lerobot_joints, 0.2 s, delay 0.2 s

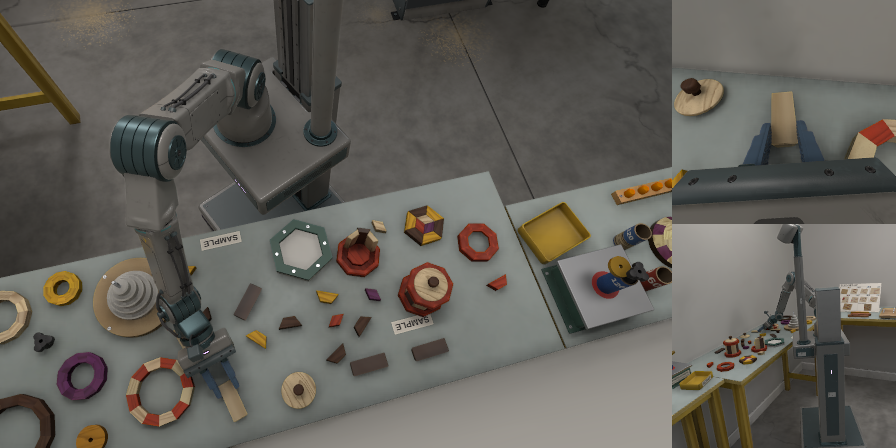R joints -34 52 8 103 -58 -33 -158, 479 512 19, 15 81 -57, 98 -18 0, 31. Torso joints 545. Base. Camera 364 645 1097, -28 -24 -93, -77 63 6
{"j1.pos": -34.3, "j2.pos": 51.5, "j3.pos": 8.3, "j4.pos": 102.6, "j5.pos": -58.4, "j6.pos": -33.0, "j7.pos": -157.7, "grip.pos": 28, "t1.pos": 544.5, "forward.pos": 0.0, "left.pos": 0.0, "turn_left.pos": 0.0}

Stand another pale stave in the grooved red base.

{"j1.pos": -35.0, "j2.pos": 47.1, "j3.pos": 8.8, "j4.pos": 105.8, "j5.pos": -57.8, "j6.pos": -31.8, "j7.pos": -156.7, "grip.pos": 16, "t1.pos": 544.6, "forward.pos": 0.0, "left.pos": 0.0, "turn_left.pos": 0.0}
